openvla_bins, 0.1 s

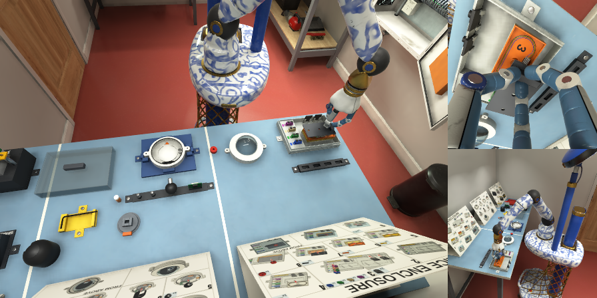R 387 -94 805, -6 57 82, 20 81 -55, 7, tips 0 -11 145, 11 6 146, -11 5 146. Base. Camera 1542, 6 -55 -84

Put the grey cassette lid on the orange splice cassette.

132 129 135 128 128 128 9 128 128 128 127 129 128 128 128 128 128 128 128
